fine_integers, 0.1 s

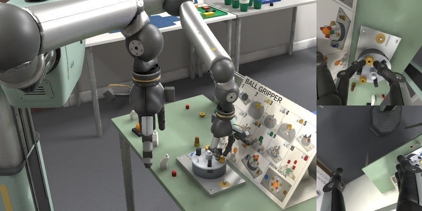R 362 -303 395, 0 0 -100, 0 100 0, 126, tips 0 -75 145, 23 74 147, 0 74 147, -23 74 147. L 564 80 97, -4 3 -100, -77 -64 1, 17, tips 0 19 146, 23 -103 129, 0 -16 149, -23 -103 129. Base. Camera 441 -1092 897, -6 88 -46, 100 5 -4
36206,-30316,39519,-5,-31386,-23,12610,0,-7533,14508,2303,7366,14673,0,7365,14673,-2303,7365,14673,56416,8022,9734,-28395,13273,715,1670,0,1855,14612,2303,-10316,12871,0,-1585,14868,-2303,-10268,12916,0,0,0

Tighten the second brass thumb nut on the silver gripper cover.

36082,-30304,39523,-7,-31393,-28,12610,0,-7528,14510,2303,7360,14675,0,7360,14675,-2303,7360,14675,56392,8019,9796,-28389,13305,715,1200,0,1567,14524,2303,-10310,12879,0,-1435,14755,-2303,-10211,12940,-4,19,3
